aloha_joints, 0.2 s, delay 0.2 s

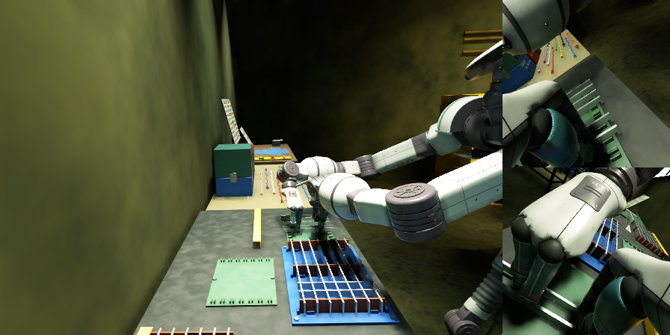R joints 72 44 -48 84 97 -78 -65, 734 -223 20, 0 7 -100, 0 100 7, 0, tips 21 45 152, 25 66 155, 9 54 93. L joints 95 17 -90 91 87 -47 -22, 633 -224 19, 0 -7 -100, 1 100 -7, 0, tips 21 -48 152, 25 -67 155, 9 -54 91. Torso joints 479. Base. Camera 869 1078 558, 3 -98 -20, -100 -3 -4
[1.656, 0.304, -1.563, 1.594, 1.511, -0.813, -0.384, 0.00, 0.021, -0.048, 0.152, 0.025, -0.067, 0.155, 0.009, -0.054, 0.091, 1.250, 0.771, -0.834, 1.458, 1.701, -1.354, -1.142, 0.00, 0.021, 0.045, 0.152, 0.025, 0.066, 0.155, 0.009, 0.054, 0.093, 0.479, 0.000, 0.000, 0.000]

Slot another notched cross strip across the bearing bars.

[1.689, 0.320, -1.534, 1.628, 1.529, -0.852, -0.360, 0.00, 0.026, -0.083, 0.136, 0.032, -0.031, 0.135, 0.009, -0.054, 0.085, 1.281, 0.778, -0.820, 1.493, 1.708, -1.385, -1.091, 0.00, 0.026, 0.080, 0.136, 0.032, 0.031, 0.136, 0.009, 0.054, 0.086, 0.479, 0.000, 0.000, 0.000]
